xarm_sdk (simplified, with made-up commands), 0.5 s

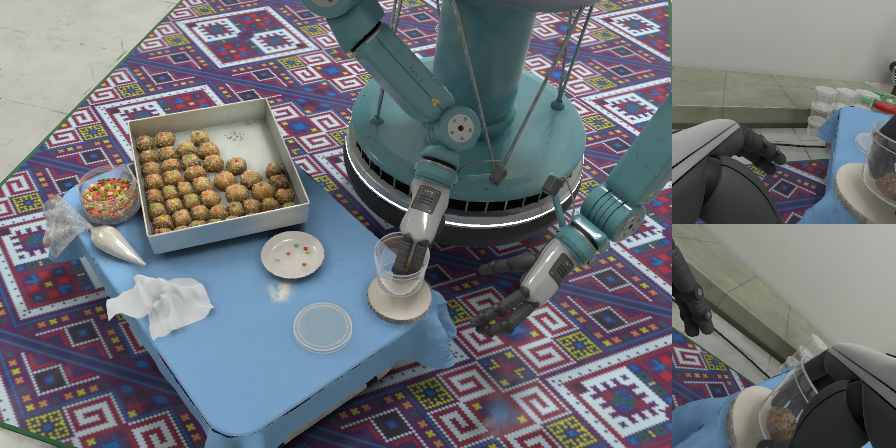R 408 -21 45, 21 -3 -98, 96 -20 21, 31, tips 15 24 124, 21 69 125, 4 71 125. L 420 88 38, 4 -76 -65, -100 -4 -1, 92, tips 15 7 124, 21 -100 125, 4 -100 125. Camera 1102 39 851, -67 -18 -72, -28 96 2
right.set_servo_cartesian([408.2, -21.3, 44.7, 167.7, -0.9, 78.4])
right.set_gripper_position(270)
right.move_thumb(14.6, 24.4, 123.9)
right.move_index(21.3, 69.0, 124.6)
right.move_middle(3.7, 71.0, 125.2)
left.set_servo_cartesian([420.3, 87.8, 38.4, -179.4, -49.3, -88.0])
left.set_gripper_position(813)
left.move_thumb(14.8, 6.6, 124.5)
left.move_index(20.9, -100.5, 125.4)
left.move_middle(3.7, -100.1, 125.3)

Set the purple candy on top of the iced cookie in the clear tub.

right.set_servo_cartesian([420.5, -31.6, 51.3, 170.2, -0.6, 70.2])
right.set_gripper_position(138)
right.move_thumb(14.3, 28.2, 123.3)
right.move_index(21.2, 68.9, 125.2)
right.move_middle(3.9, 67.3, 124.2)
left.set_gripper_position(812)
left.move_thumb(14.8, 6.5, 124.5)
left.move_index(20.8, -100.4, 125.4)
left.move_middle(3.8, -100.3, 125.3)
